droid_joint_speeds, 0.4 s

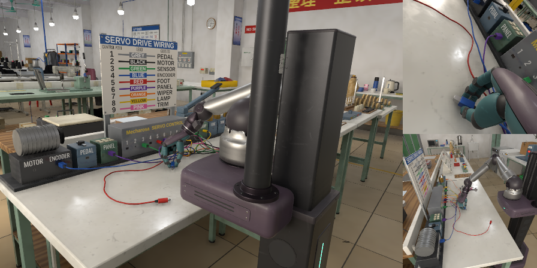R joints 84 72 70 113 -54 34 -38, 446 -102 16, -5 4 -100, 71 71 0, 9, tips 15 35 124, 23 58 125, 6 58 125, -10 40 60, -21 40 55. Torso joints 649. Base. Camera -305 611 403, 63 -74 -25, -75 -66 4

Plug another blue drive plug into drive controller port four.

[0.00, 0.00, 0.00, 0.00, 0.00, 0.00, 0.00, 1.00, -0.002, -0.011, 0.005, 0.002, 0.007, 0.002, 0.000, 0.006, 0.002, 0.000, 0.001, -0.003, -0.001, 0.003, -0.007, 0.000, 0.000, 0.000, 0.000]
